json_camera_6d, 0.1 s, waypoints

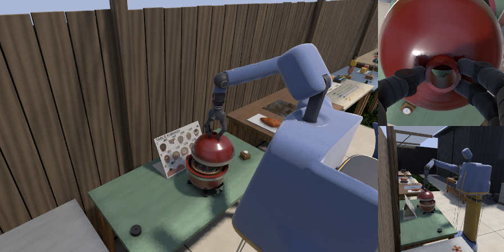R 166 47 1547, -4 86 51, -89 -27 38, 36, tips 0 -30 177, 15 30 179, -15 28 178. Base. Camera 1211, 3 -86 -51
{"arm": {"position": [0.166, 0.047, 1.547], "rotation": [-0.463, 0.438, -0.771, -0.886, -0.267, 0.380], "gripper": 0.036, "thumb": [0.000, -0.030, 0.177], "index": [0.015, 0.030, 0.179], "middle": [-0.015, 0.028, 0.178]}, "base": [0.000, 0.000, 0.000]}

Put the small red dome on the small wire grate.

{"arm": {"position": [0.164, 0.045, 1.542], "rotation": [-0.450, 0.442, -0.776, -0.892, -0.261, 0.368], "gripper": 0.022, "thumb": [0.000, -0.008, 0.169], "index": [0.015, 0.011, 0.173], "middle": [-0.015, 0.011, 0.173]}, "base": [0.000, -0.001, 0.000]}
